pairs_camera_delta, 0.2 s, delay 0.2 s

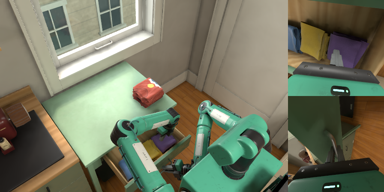R 119 417 1299, -80 13 58, 37 88 31, 10. L 109 265 1406, -23 74 63, 74 -29 61, 0. Base. Camera 1912, 1 -67 -74

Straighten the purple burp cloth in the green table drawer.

R: position x=+0 y=+0 z=+0 rotation rx=-0.2 ry=-0.1 rz=+0.2 grip=-10 | L: position x=+2 y=+16 z=+21 rotation rx=+0.1 ry=+0.0 rz=+0.1 | base forward=+0 left=+0 turn_left=+0.0
